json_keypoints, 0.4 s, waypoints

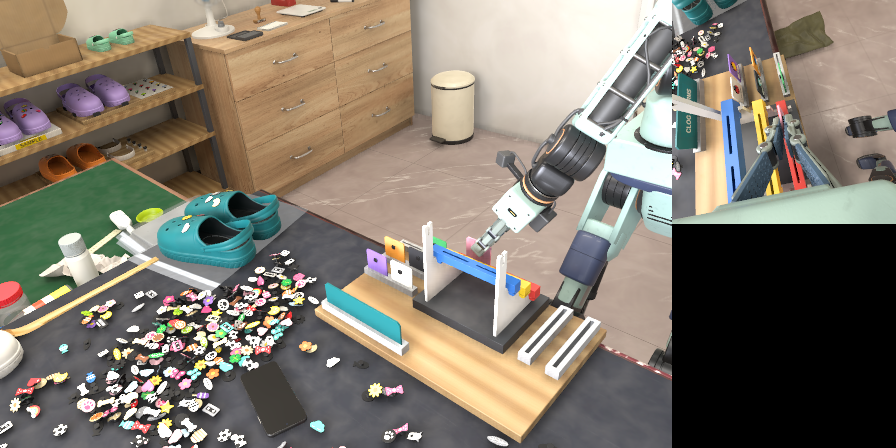R 469 -159 124, 1 -54 -84, -100 -2 0, 4. Base. Camera 1229 339 771, -53 -65 -54, -72 68 -11
{"arm": {"points": [468.1, -93.6, 224.5, 481.4, -158.6, 123.9, 457.2, -159.0, 123.9]}, "base": [0.0, 0.0, 0.000]}

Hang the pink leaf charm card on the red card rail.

{"arm": {"points": [468.2, -93.5, 218.5, 479.3, -158.6, 117.9, 459.3, -159.0, 117.9]}, "base": [0.0, -0.1, 0.000]}
